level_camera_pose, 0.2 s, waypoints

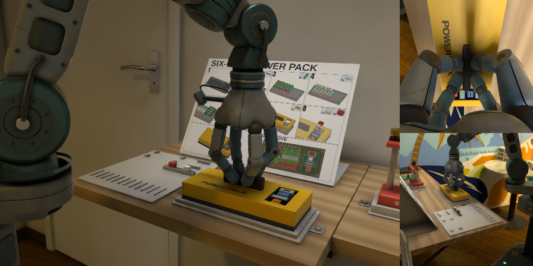R 85 225 603, 1 100 1, 98 -1 22, 18, tips 0 -17 156, 20 0 157, 0 20 156, -18 0 156. Base. Camera 1095, 0 24 97, 100 -2 0
R521556401501600501598499522018t500500500i500500500m500500500r500500500 B500500500

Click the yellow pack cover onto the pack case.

R521558401500600500598500521004t500522487i466500477m500467479r531500479
